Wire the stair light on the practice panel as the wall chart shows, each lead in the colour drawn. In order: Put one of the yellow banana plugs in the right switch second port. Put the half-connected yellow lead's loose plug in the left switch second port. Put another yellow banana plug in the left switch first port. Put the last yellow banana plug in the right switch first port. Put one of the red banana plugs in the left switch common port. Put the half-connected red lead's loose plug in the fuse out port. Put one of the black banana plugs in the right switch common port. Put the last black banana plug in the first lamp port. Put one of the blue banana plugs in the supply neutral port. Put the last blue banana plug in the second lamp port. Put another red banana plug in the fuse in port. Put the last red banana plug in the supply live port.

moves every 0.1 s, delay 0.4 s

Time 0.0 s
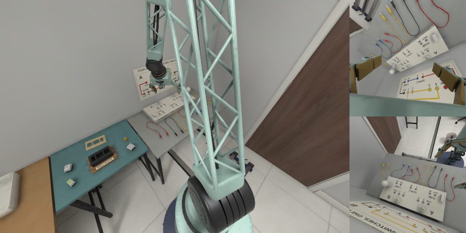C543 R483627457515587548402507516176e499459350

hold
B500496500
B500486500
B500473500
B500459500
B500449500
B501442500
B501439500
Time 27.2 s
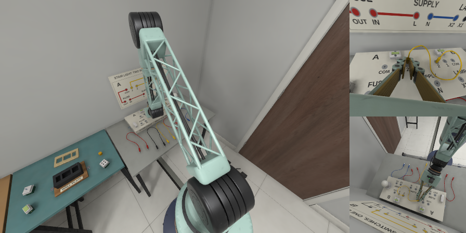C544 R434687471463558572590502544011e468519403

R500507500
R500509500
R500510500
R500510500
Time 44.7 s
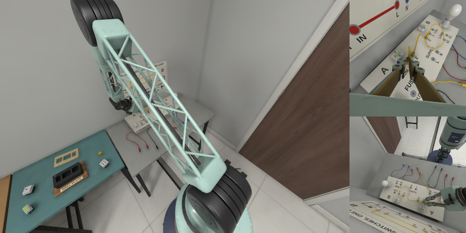C543 R421683463521578559594500466011e437510375

R500506500
R500506499
R500506500
hold
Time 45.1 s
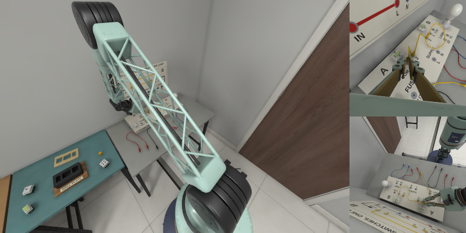C543 R421685463522577560594500466011e436513376

R500500500500500500500
hold
hold
hold
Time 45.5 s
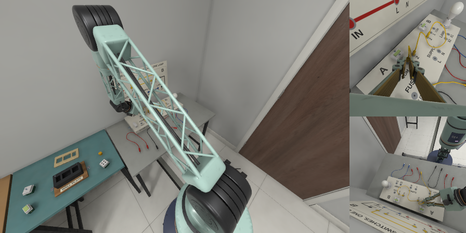C543 R421687463522576561594500466011e435514377

hold
hold
hold
R499498501499500500500
R499496500
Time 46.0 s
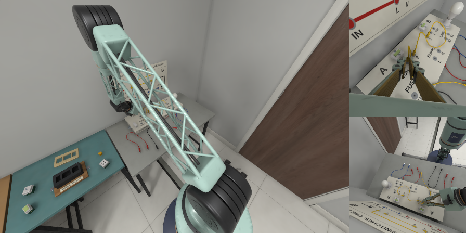C544 R421687463522577560594500466011e435514377

R500494500
R500495500502500500500
R501499500507500498500
R500502500514500496500
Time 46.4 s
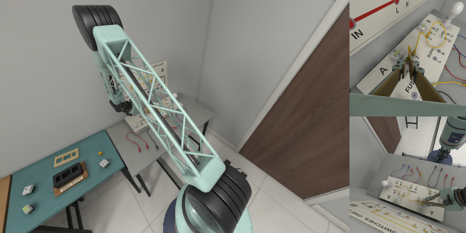C543 R421687463522577560594499466011e435514377

R499502499519500495500
R499501499521500494500
R499501499521500493500
R499502499520500494500
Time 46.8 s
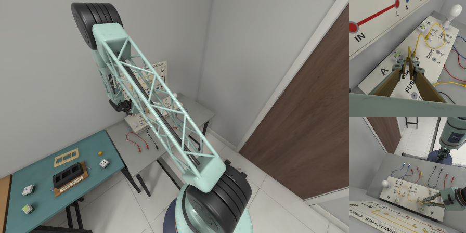C544 R421685463522575562594500466011e435514376

R499501499514500496500
hold
hold
hold
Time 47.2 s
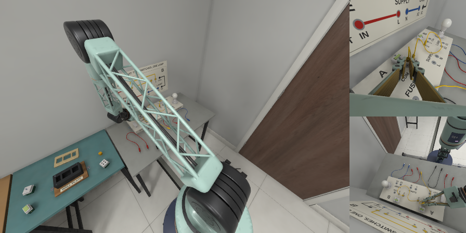C543 R421685463527556579594502467011e423525374

hold
hold
R500502501503500499500
R500505501506500499500
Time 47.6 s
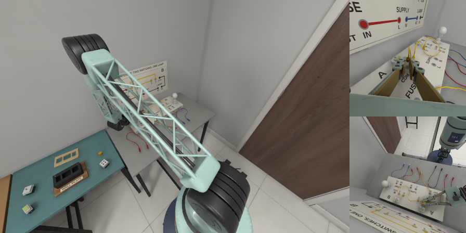C543 R421686463528545585594503467011e418533373

R500507501506500499500
R500506500
R500505500
R500506499
R501507500
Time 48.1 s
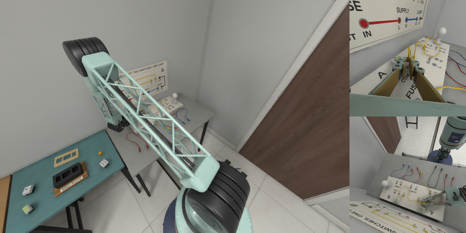C544 R421687463529541587594504467011e416536373

R500507500
R500500500500500500500
R500499501499500500500
hold
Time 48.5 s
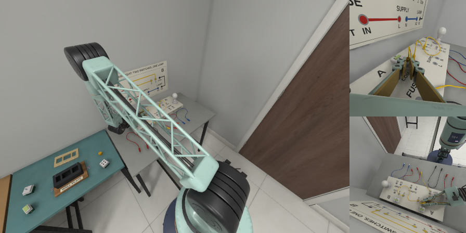C544 R420689463529539588594504467011e414540374

R501499501499500501500
hold
R500500500
hold
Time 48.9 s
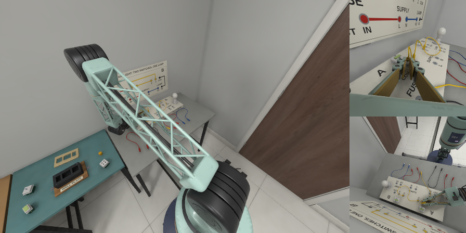C543 R420689463529538588594504467011e413541374

R500497500496500501500
R501492501492500502500
R502489501487500504500
R501488502484500505500
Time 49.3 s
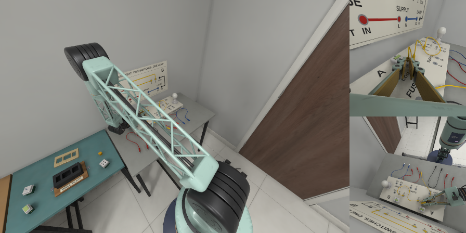C544 R421689463529539587594504467011e414540374

R500489501482500506500
R500490500482500506500
R500492500482500506500
R501494500482500506500
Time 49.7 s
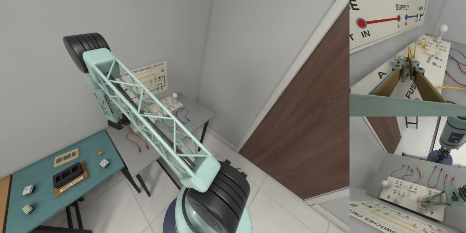C544 R421686464528549583594503467011e419533374

R500496500484500505500
R499497500487500505500
R499500499491500503500
R500501499
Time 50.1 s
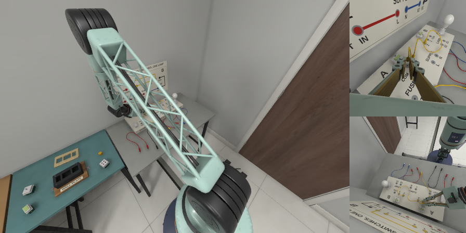C543 R421682464524569569594502466011e431516374

R499502499
R499501499500500500500
R500501499
hold
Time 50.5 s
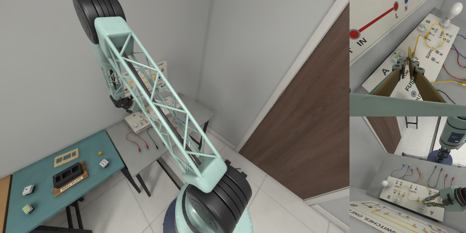C543 R421682463520580557594501465011e439509376

hold
hold
hold
R500502500499500501500
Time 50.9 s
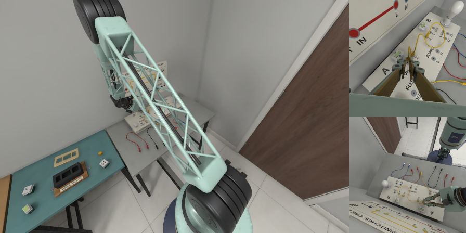C543 R421682463520580556594502465011e440509376

R501504500
R501506501499500501500
R500506501499500501500
R500506500
R500506500
R500506500
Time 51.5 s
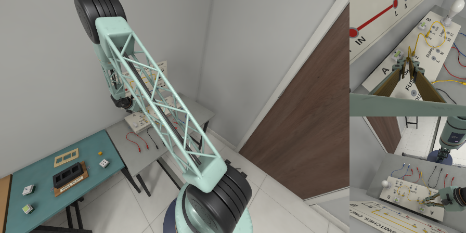C543 R421683463519581556594502465011e440509376

R500506500
R500505500
hold
hold
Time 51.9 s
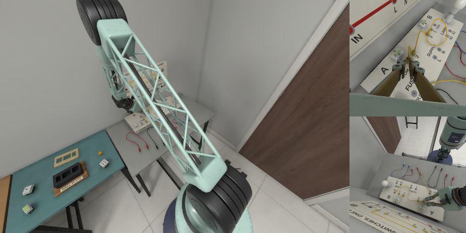C543 R421686463518582555594502465011e440511378

hold
hold
R500503500
R500506500
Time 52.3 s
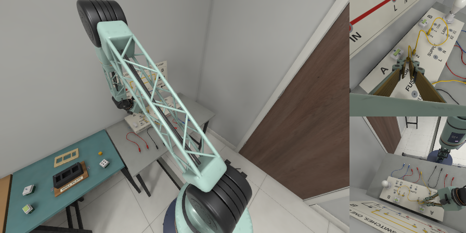C543 R421687463519581555594502465011e439512378

R500508500
R500509500
R500509500
R500511500
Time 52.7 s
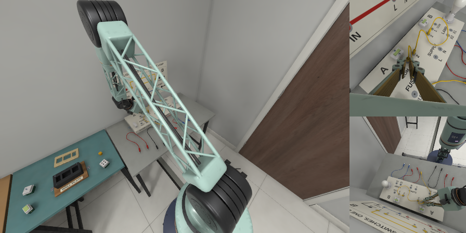C543 R421687463519581555594502465011e439512378

R500512500
R500514500
R500514500
R500515499
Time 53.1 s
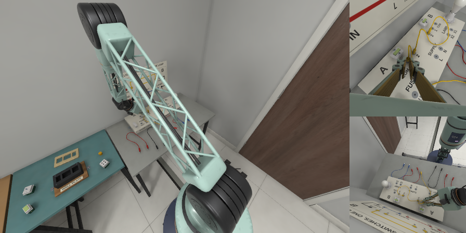C543 R421688463519581556594503465011e438513379

R500501501500500500500
R500500500499500501500
hold
hold
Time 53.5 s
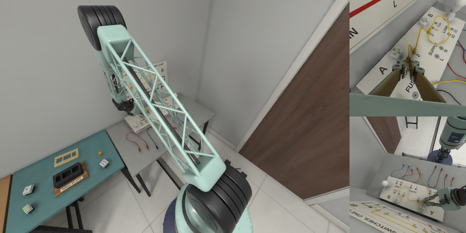C543 R421690464519580556594502465011e437515380

hold
R499501500500500499500
hold
R500500499500499501500
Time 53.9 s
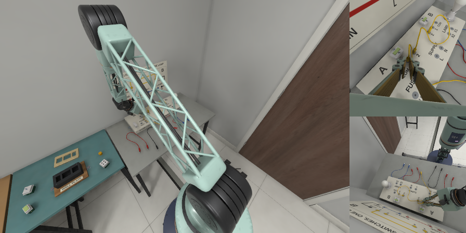C543 R421690463519581555593502464011e438514379

R500499499
R500499499499500501500
hold
hold
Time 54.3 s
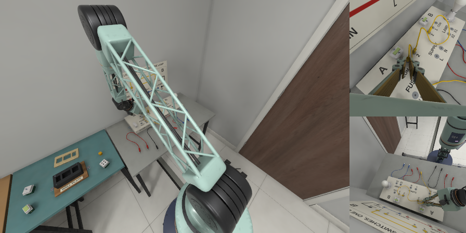C543 R421690463520581555594502465011e438514379

hold
R500499499500500500515
hold
hold
